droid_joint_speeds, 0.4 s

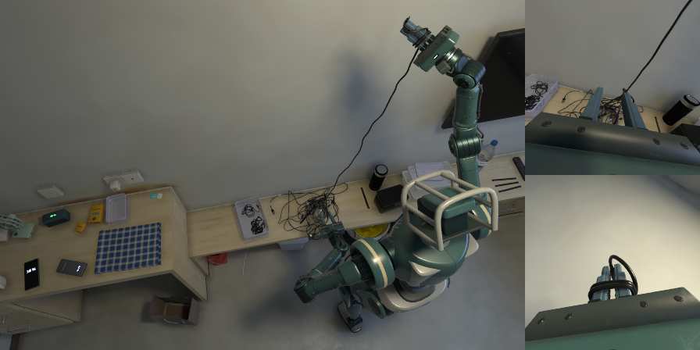R joints 143 -4 -28 29 46 -54 -69, 461 -25 1349, 82 47 33, -20 -31 93, 9. L joints 11 45 -71 107 -62 -54 106, 420 151 337, 95 -17 -25, -17 -99 1, 34. Torso joints 446. Base. Camera -151 631 1998, 48 -15 -86, -40 -91 -7

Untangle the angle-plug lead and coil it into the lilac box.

[0.12, -0.06, 0.03, -0.25, 0.06, 0.07, -0.12, 1.00, 0.01, 0.02, -0.01, 0.05, 0.03, -0.02, -0.03, 0.69, -0.089, 0.000, 0.000, 0.000]
